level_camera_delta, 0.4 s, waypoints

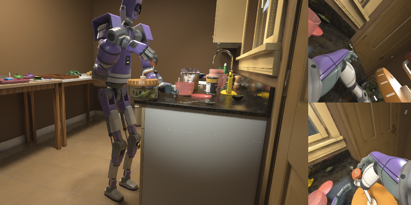R -8 -16 1039, 66 64 38, 51 -1 -86, 26, tips 15 26 123, 25 67 125, 6 67 125, -10 43 56. L 51 148 1098, -37 19 -91, -92 0 38, 96, tips 15 30 112, 21 -120 115, 4 -121 116, -13 -119 114. Base. Camera 1099, 1 19 98, 100 -4 0

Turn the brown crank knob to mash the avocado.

R493503557501499501486t504538483i496479493m499478490r500500500 L500500500500500500500t501477510i500515507m500511504r500504502 B500500500
